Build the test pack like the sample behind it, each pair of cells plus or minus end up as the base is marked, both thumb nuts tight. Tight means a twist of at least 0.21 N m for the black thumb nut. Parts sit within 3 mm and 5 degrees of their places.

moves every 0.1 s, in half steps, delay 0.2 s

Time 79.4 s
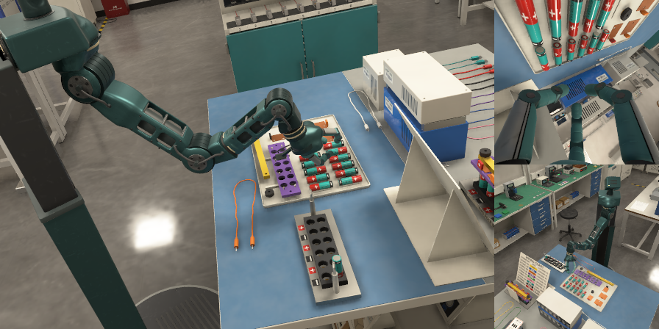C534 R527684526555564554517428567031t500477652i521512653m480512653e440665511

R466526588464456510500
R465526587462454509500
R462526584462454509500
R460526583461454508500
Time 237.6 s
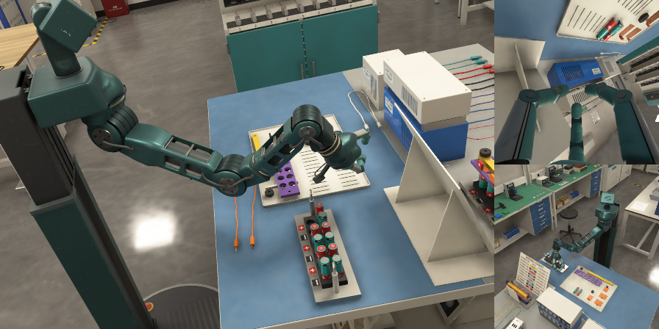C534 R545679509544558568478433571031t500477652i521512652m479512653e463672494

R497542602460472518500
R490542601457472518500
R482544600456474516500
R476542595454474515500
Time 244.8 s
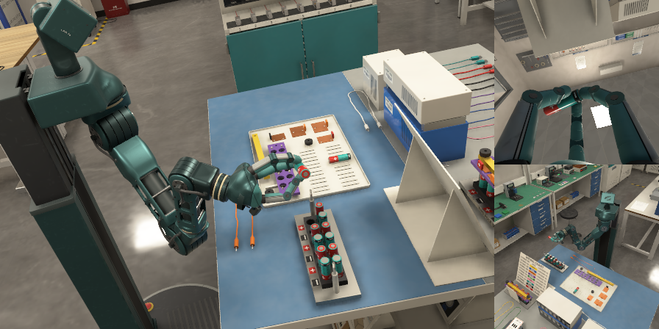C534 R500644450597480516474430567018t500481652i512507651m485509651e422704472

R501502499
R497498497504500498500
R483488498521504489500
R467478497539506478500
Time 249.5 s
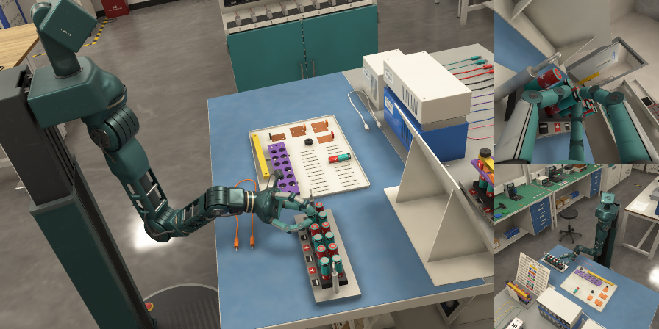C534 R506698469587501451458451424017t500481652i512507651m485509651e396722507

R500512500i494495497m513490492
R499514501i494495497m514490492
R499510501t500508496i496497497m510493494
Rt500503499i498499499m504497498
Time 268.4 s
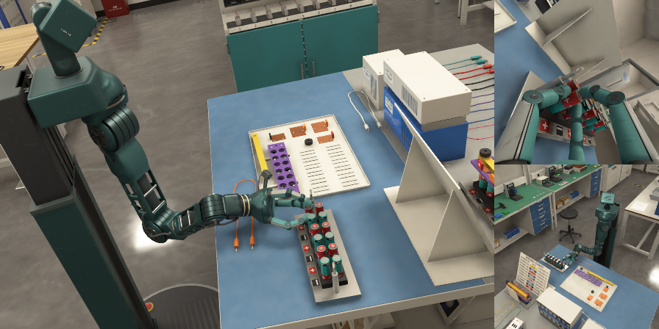C534 R505700478597502474479450416023t500479653i514508652m481511653e395722507

Ri504502501m500500501
hold
hold
hold
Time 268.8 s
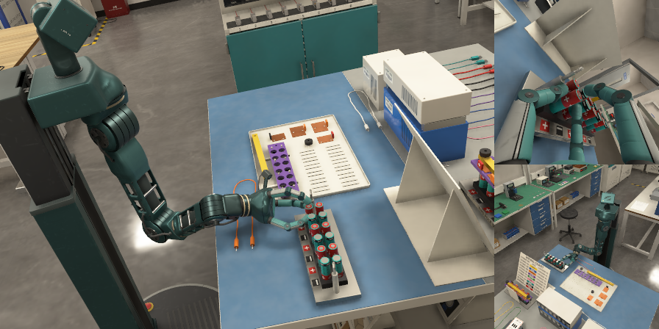C534 R505700478597502474479450416033t500476652i521512652m478512653e395722507

R490490505
R478478507
R465462506499500499500
R459446501494500497500t500498500i502501500m498501500
R468426479480502493500t500492500i507504500m493504500
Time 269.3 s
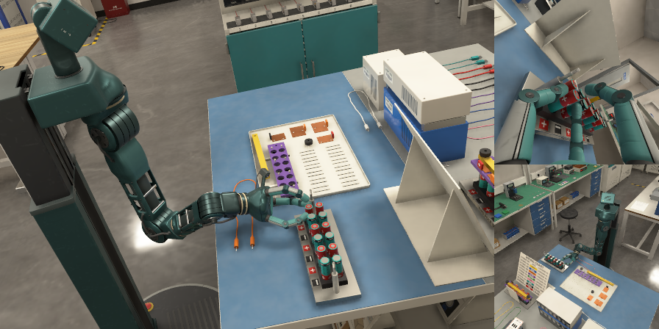C534 R502697479597502474479450416033t500476653i521512652m479512653e394722507

R484410456465502488500t500487500i512507500m489506500
R494402444455502484500t500484500i515509500m486508500
R499402445448502483500t500483500i516509500m485509500
R499404450445502483500t500483500i516509500m484509500
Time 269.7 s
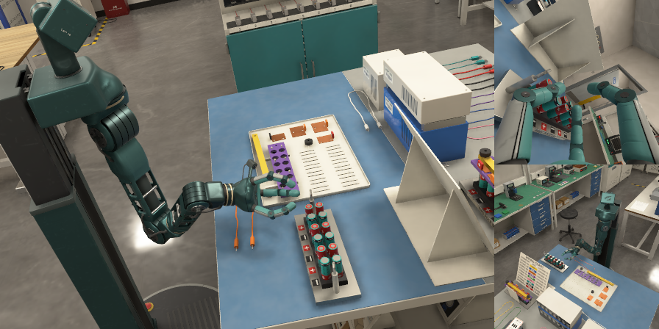C534 R496683475596493474475440424047t500468653i527516653m473516653e397722504

R498406460444500484500
R498408469443500486500
R500412476441500487500
R501416484438498488500
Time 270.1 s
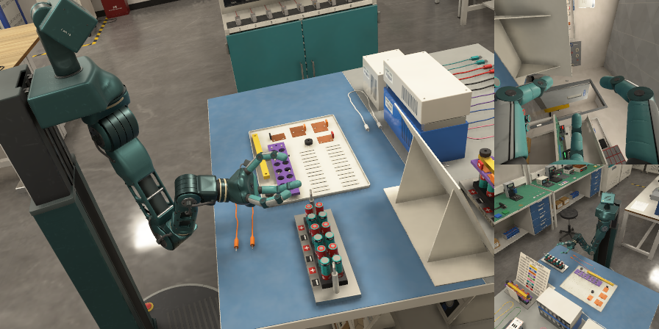C534 R496660464594471482466417456090t500446653i546527653m454527653e410717489

R501422493440496489500
R503428503440496489500
R503432511439496490500
R507438519437494492500
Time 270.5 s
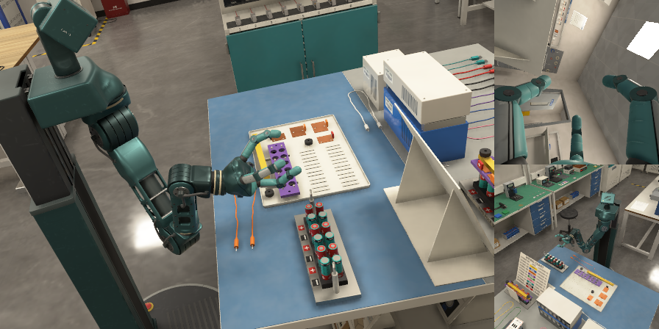C534 R496642462591458500459409494093t500446653i547527653m453527653e419710478

R511444526439494493500
R516454533439492493500
R518460540439492493500
R521466546440492492500
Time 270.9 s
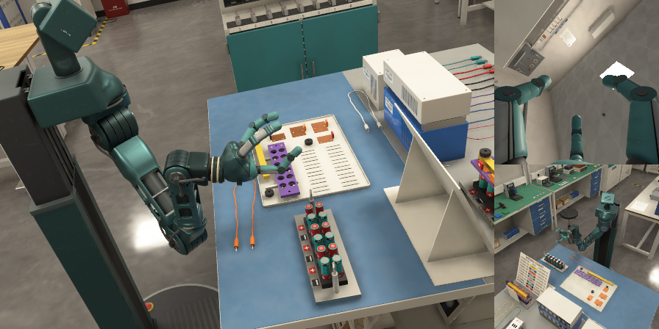C534 R498629467588458523453418532093t500446653i547527653m453527653e427701471

R524474551442490493500
R530482559442488493500
R533488565442488493500
R538498572443488494500
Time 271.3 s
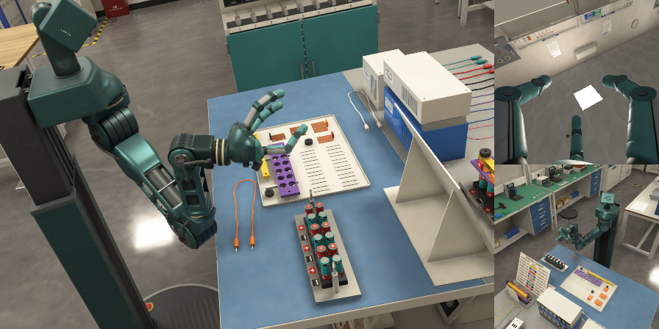C534 R502623477583469546446441560093t500446653i547527653m453527653e436694470

R541508577445488496500
R542516584446486494500
R543524590449486494500
R542532594450486495500
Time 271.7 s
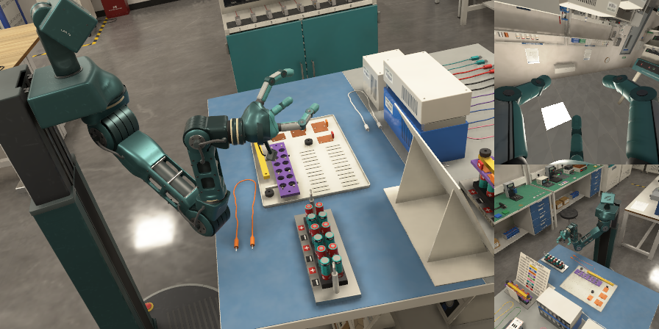C534 R510624493577489562437471572093t500446653i547527653m453527653e445690478

R539540600453486498500
R536548603456484498500
R531554603459484498500
R524560605459486498500
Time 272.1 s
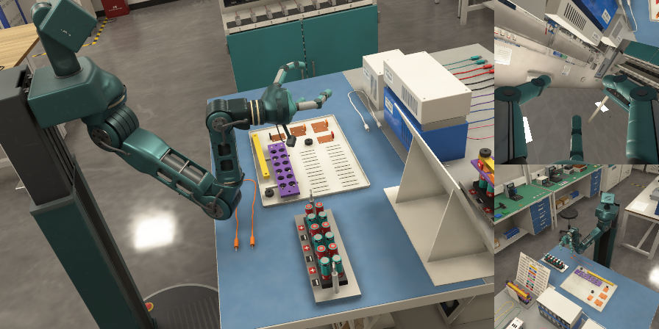C534 R518632514570511571429499570093t500446653i547527653m453527653e451690492

R520564607459486501500
R511568607459486501500
R505570605460484499500
R497570599463484499500
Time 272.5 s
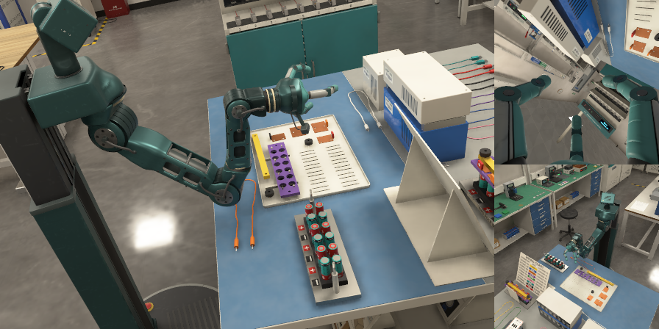C534 R523644533563529572422517561093t500446653i547527653m453527653e452692505

R492566592465486500500
R490556577469488499500
R489546560473490500500
R489534542482492500500
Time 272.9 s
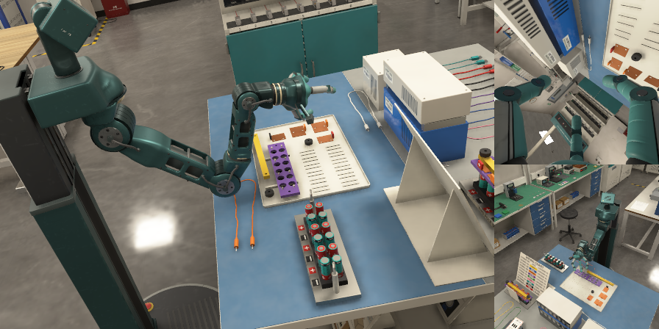C534 R522659554555549568416532545093t500446653i547527653m453527653e449696519

R491522527487494499500
R496510513
R499502504
R500500500500500500500
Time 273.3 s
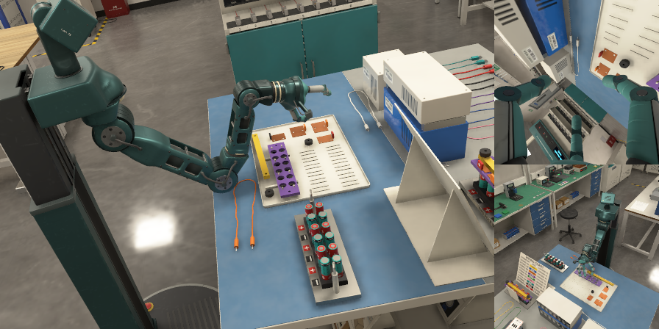C534 R520667564551559563414539533093t500446653i547527653m453527653e445698527

hold
hold
R500492500e500494500
R500482500e500482500
R500468500e500468500
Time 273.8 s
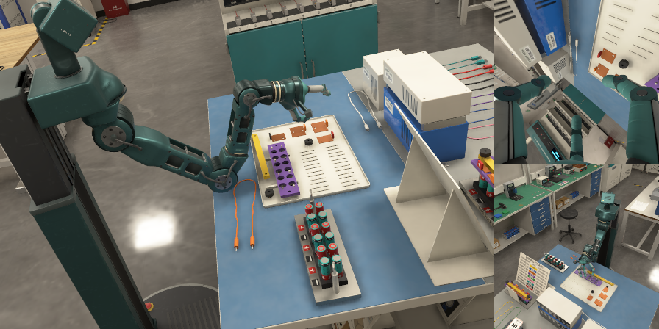C534 R520667565551559563414539533093t500446653i547527653m453527653e445697527

R499456499e501458501
R499446499e506450503
R500448500e506452503
R500458500e501458501
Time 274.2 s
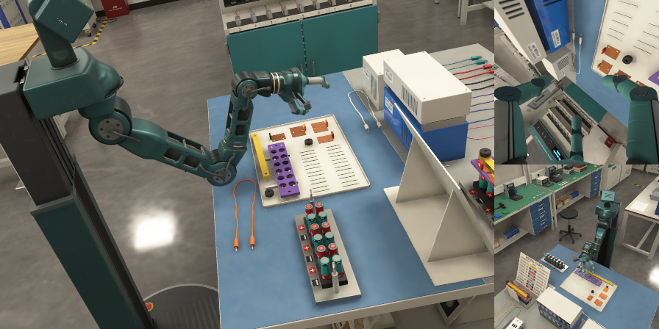C534 R520659565551559563414539533093t500446653i547527653m453527653e446692527

R500462500e500460500
R500462500e497460500
R500456500e500456500
R500456500e500456500
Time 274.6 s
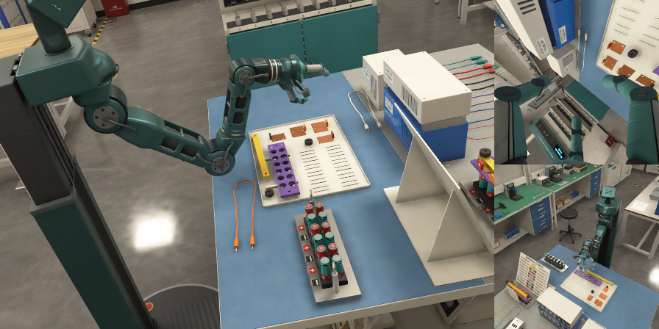C534 R520650565551559563414539533093t500446653i547527653m453527653e446683527

R500456500e500458500
R500460500e497460500
R500460500e497458500
R500458500e497458500
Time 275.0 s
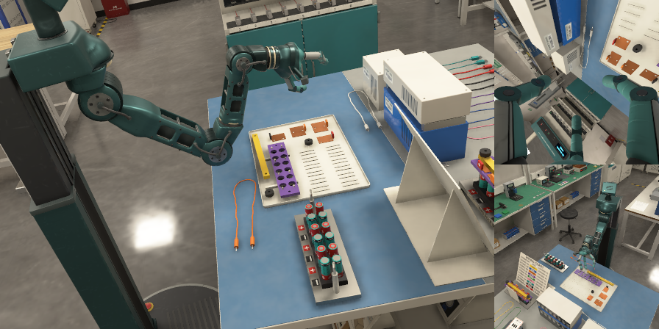C534 R520640565551559563414539533093t500446653i547527653m453527653e446671527

R500454500e500456500
R500460500e497458500
R500470500e491466498
R500484500e493480499
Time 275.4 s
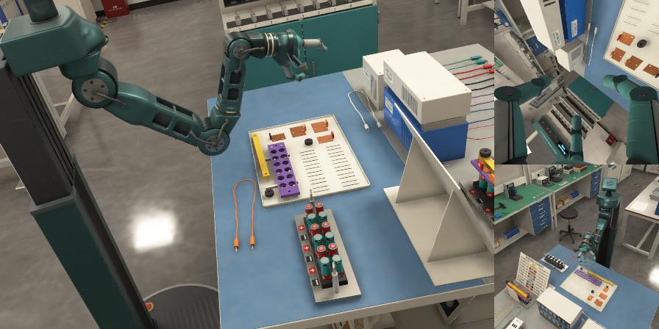C534 R520631565551559563414539533093t500446653i547527653m453527653e446662527

hold
hold
hold
hold
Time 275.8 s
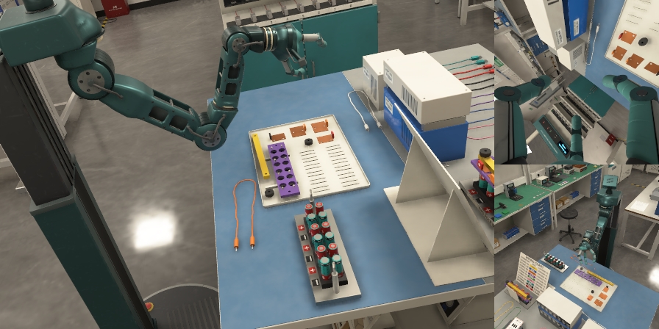C534 R520629565551559563414539533093t500446653i547527653m453527653e445660526

hold
R494510497496500502500
R490526496492498506500
R483546492486496509500
R477564487481494512500
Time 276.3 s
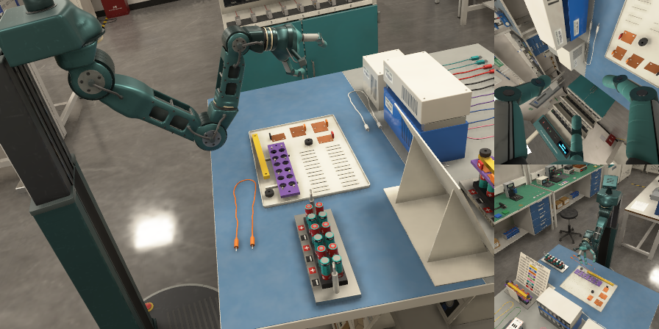C534 R519630564550561561414539532093t500446653i547527653m453527653e444660526

R468582482475492515500
R461596481473492518500
R458606481470490521500
R458610481466490523500
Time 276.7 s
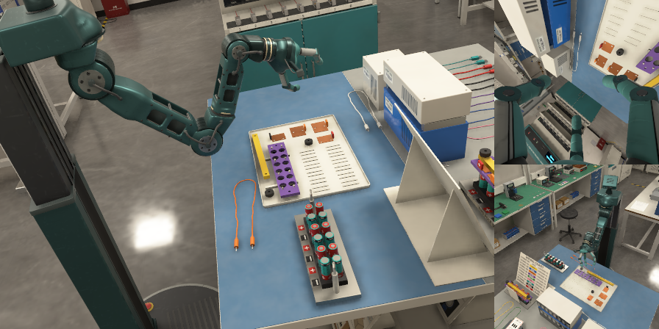C534 R515643562543572555410535525093t500446653i547527653m453527653e441664525

R459610479464490522500
R458612481464488522500
R458612481464488522500
R455610481464488522500
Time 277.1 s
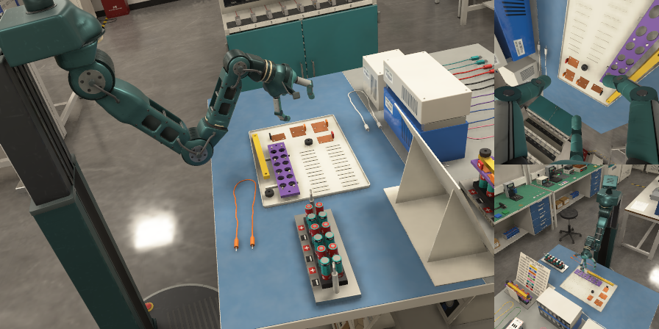C534 R504669556525590536403524509093t500446653i547527653m453527653e430672525

R454604480467488521500
R456596480470488519500
R462582482474490514500
R470566486479492511500
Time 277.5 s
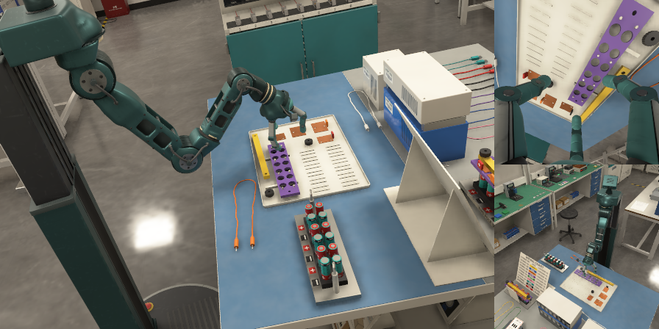C534 R496689552510598517401511497093t500446653i547527653m453527653e423675524

R478548491486494509500
R487534494492496506500
R494516497
hold
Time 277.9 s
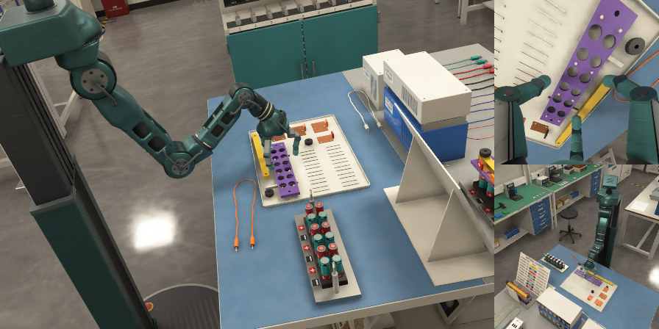C534 R488705548500600501401500490093t500446653i547527653m453527653e417678524

hold
R500500500
hold
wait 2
R500510500
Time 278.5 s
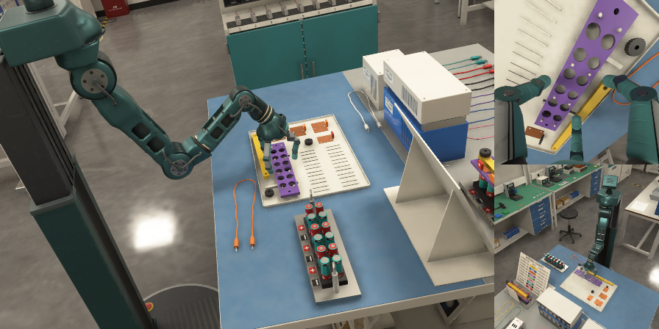C534 R488706548499600500401499489093t500446653i547527653m453527653e416678524

R500520500
R500526500499500499500
R500526500
R499528501
R499526501
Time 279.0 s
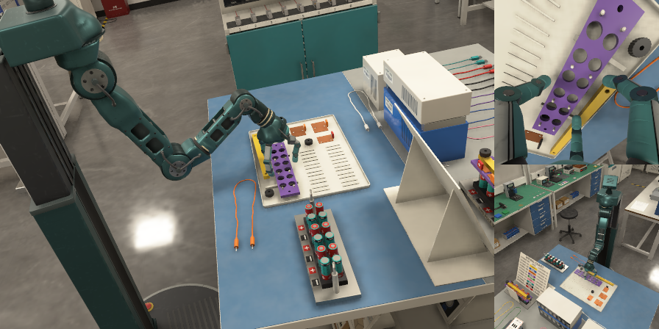C534 R488710548500600499401500490093t500446653i547527653m453527653e414679523

R500516500
hold
hold
R500500500t500502500i498499500m502499500
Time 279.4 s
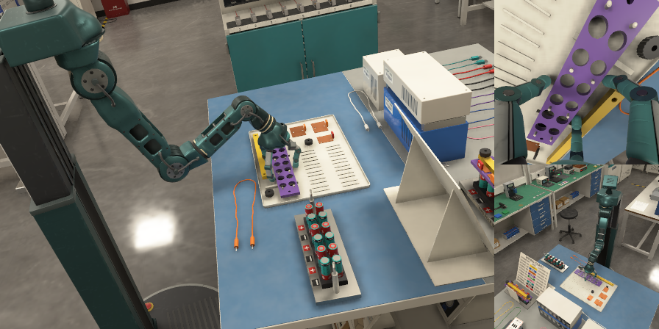C534 R488715548500600499401500489093t500446653i547527653m453527653e413679523

Rt500505500i496498500m504498500
hold
Rt500505500i496498500m504498500
Rt500505500i496498500m504498500
Rt500505500i496498500m504498500
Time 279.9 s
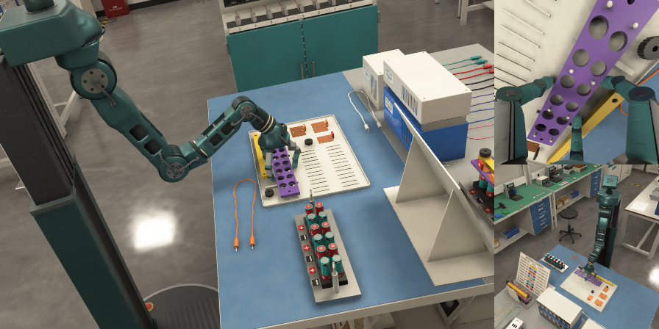C534 R488715548500600499401500489084t500451653i544525653m456525653e413679522

Rt500500499i496497500m504497500
Rt500499500i500500499
Ri501500500m505497500
Rm505497499
Ri499500500m501499499
Rt500510498i488493498m510494497
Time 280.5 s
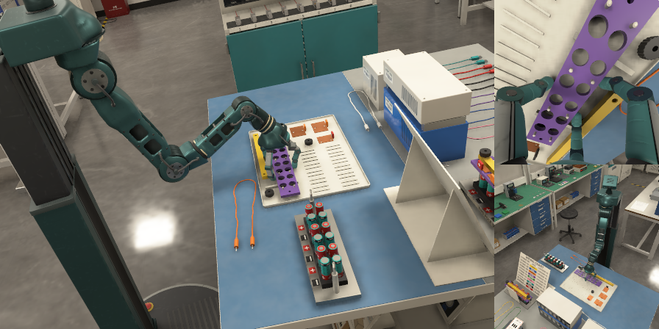C534 R488715548500600499401500489079t500450653i542524653m461522653e413679522

Rt500519496i477487494m520488494
Rt500525494i472484491m527484490
Rt500526494i479487493
Rt500526495i484490495m518488494
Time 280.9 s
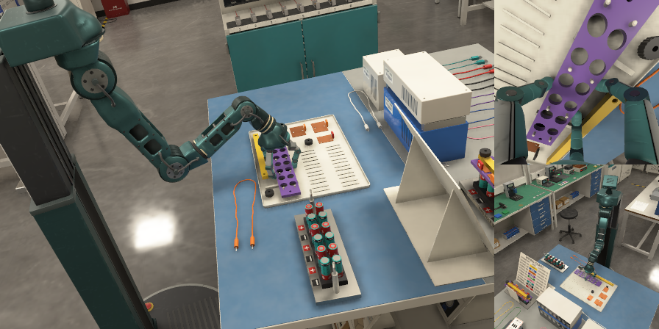C534 R488715548500600499401500489066t500450652i532518651m469518651e413679522

Rt500527494i488491495m513490495
Ri488490495m512490495
Ri488490495m512489495
R500498500i489489495m512488495
R500486500i489488495m511487495
R500470500i490487495m511486495
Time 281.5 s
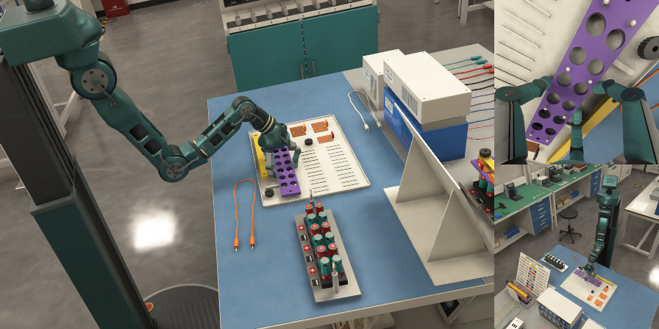C534 R488715548500600499401500489063t500449652i530517650m471517650e413679522

R501454499504506501500i490487495m510486495
R501448496510514504500i491486495m510485495
R504450496519528506500i491486495m509485495
R510458495527542509500i492485495m509484495
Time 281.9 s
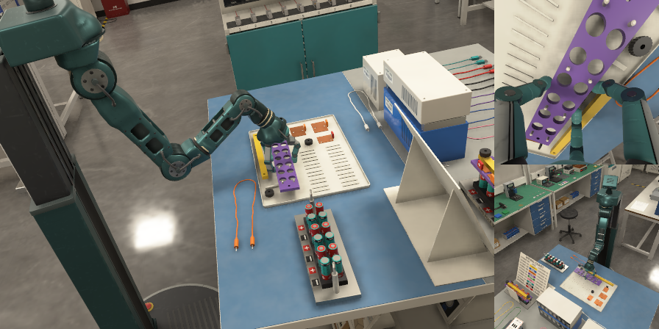C534 R488707548499600503400499494063t500449652i530517650m471517650e416678523

R514464496532548510500i492485496m508484496
R518464498534550510500i493485496m508484496
R521462498536550508500i493485496m507484496
R525460496534550507500i494484496m507483495
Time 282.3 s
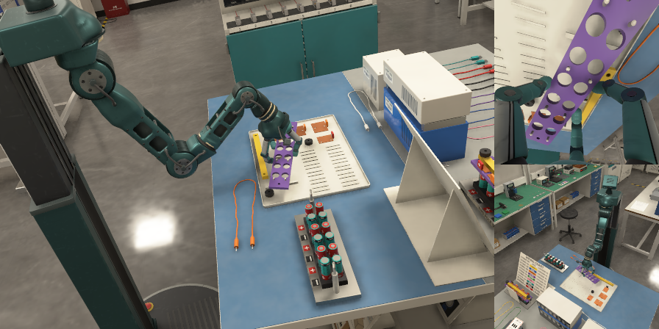C534 R490698548497597526404491526063t500449652i530517650m471517651e422676522

R528458496533550505500i494484496m506483495
R532456494534550504500i495484496m506483496
R536454492534550504500i495484496m505483496
R539454490534548504500i495483496m505483496
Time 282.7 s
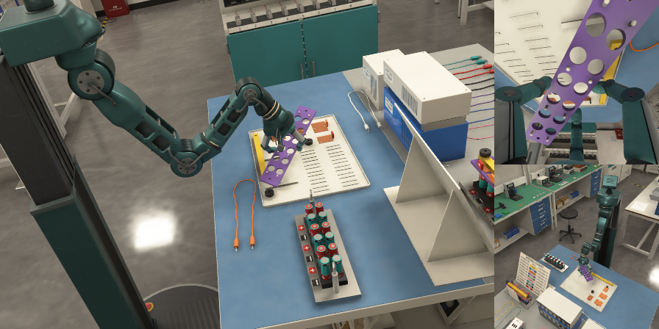C534 R497689548508587548419477554064t500449652i530517650m471517650e426674519

R540454485534548504500i496483496m505483496
R540454482536548502500i496483496m505483496
R541452478534548501500i496483496m505483496
R541452475534548501500i496483496m505483496
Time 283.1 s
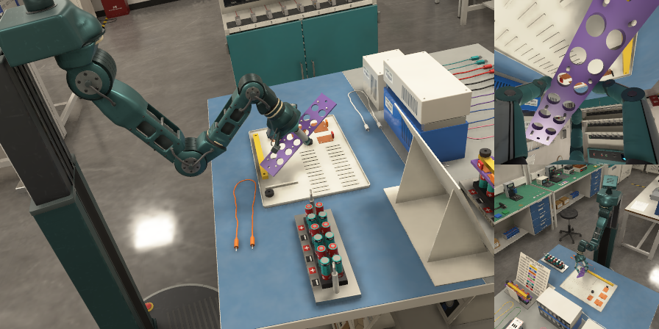C534 R506679545526573563443459571064t500449652i530518650m471517650e430672516

R542452471534548501500i496483497m505483496
R544452467534548501500i496483497m505483496
R542452462534548501500i496483497m505483496
R542454457534548501500i496483497m505483497
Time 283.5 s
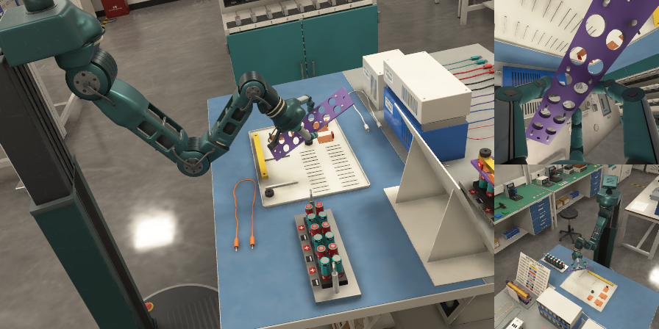C534 R515669540548557567469440574064t500449652i530518650m471517650e434670513

R539454454534546501500i496483497m505483497
R537456450534546501500i496483497m505483496
R537458447534546501500i496483497m505483496
R534460444534548498500i496483497m505483496
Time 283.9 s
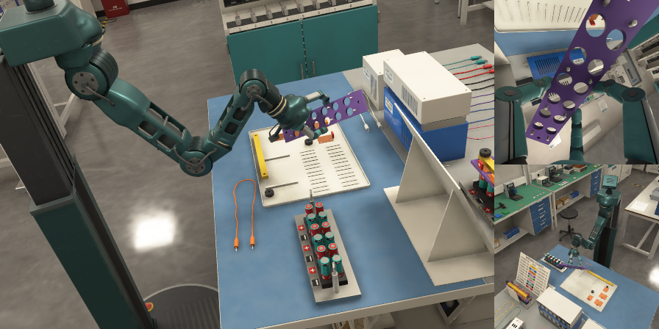C534 R524659530569542558494422563064t500449652i531518650m471517651e437668509

R530464440534548498500i496483497m505483496
R528464439535546500500i496483497m505483496
R525466436535546500500i496483497m505483496
R522470434535546500500i496483497m505483496
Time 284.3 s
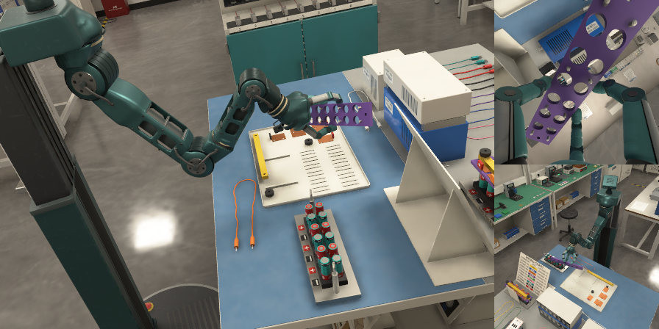C534 R532651517587529540512409540064t500449652i531518650m471517651e439666506

R516474431535546500500i496483497m505483496
R514476431535546500500i496483497m505483496
R511478431535544500500i496483497m505483496
R509482430537544501500i496483497m505483496
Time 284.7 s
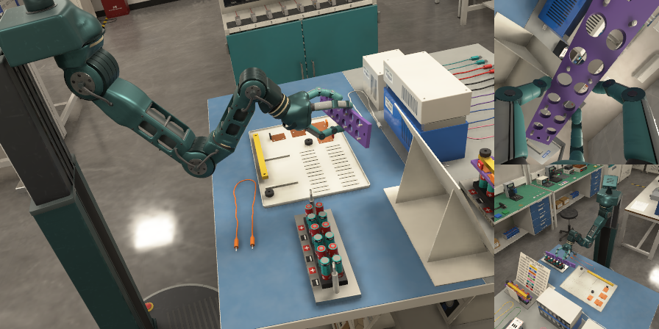C534 R536645502596522516520403510064t500449652i531518650m471517651e441665502

R505486429537546501500i496483497m505483496
R500490435535542500500i496483497m505483496
R499494459523526499500i496483497m505483496
R499498486508510500500i496483497m505483496
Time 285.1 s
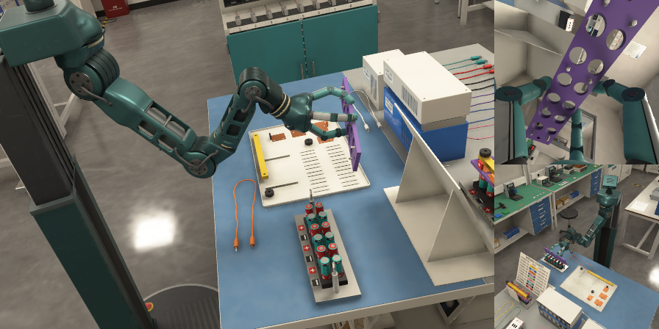C534 R537642487597521490519404478064t500449652i531518650m471517651e442663498

Rt500527493i496483497m505483496
R499500501i496483497m505483496
R498500496501502501500i496483497m505483496
R497498473514518499500i496483497m505483496
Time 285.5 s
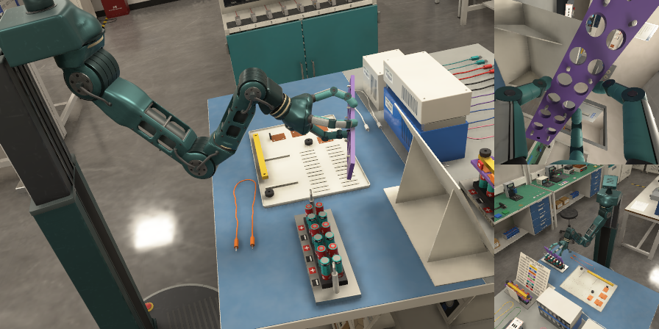C534 R537642485597522486517405473064t500449652i531518650m471517651e443662498

R496498448530536500500i496483497m505483496
R491502435537544501500i496483497m505483496
R487504437538544499500i497483497m505483496
R483508441538544499500i497483497m505483496
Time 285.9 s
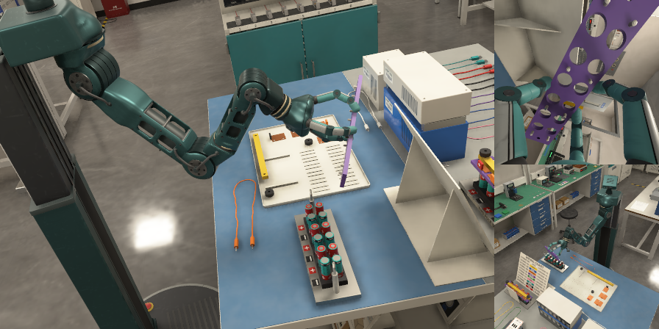C534 R536642475592526470510412454064t500449652i531518650m471517651e443661496

R482512443540544501500i497483497m505483496
R480516447540544501500i497483497m505483496
R479518451540544501500i497483497m505483496
R477522457540544501500i497483497m505483496
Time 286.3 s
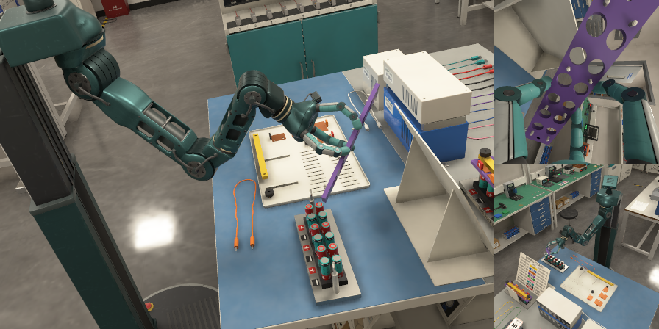C534 R532645463579537452492428431064t500449652i531518650m471517651e444660492

R474524460540544501500i497483497m505483496
R473528465540544501500i497483497m505483496
R474530469541544502500i497483497m505483496
R475532474541542502500i497483497m505483496
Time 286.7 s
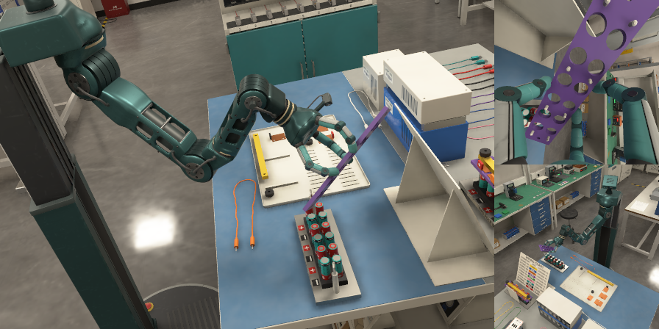C534 R527650454561554442467450419064t500449652i531518650m471517651e443659489

R473534479541542502500i497483497m505483496
R474536484541544502500i497483497m505483496
R475536488541544502500i497483497m505483496
R476536494541542502500i497483497m505483496
